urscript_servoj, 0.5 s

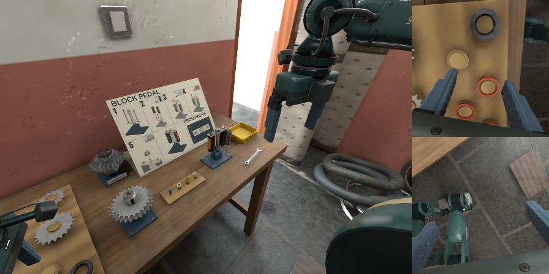R joints -6 116 27 117 -58 95 -144, 335 -344 304, 0 0 -100, 0 -100 0, 110. L joints 108 56 -116 126 -89 75 -21, 364 215 105, 1 0 -100, -100 -3 -1, 57. Torso joints 362. Base. Camera 110 -37 509, 75 -34 -56, -41 -91 0
servoj([-0.1046, 2.0194, 0.4652, 2.0391, -1.0162, 1.6511, -2.5195]) # right
rq_move(0) # right
servoj([1.8830, 0.9775, -2.0179, 2.1976, -1.5449, 1.3158, -0.3631]) # left
rq_move(123) # left
set_torso([0.362])
set_base([0.000, 0.000, 0.0000])

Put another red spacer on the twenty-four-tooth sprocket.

servoj([1.7990, 1.1425, -2.0997, 2.2584, -1.7091, 1.2654, -0.4284]) # left
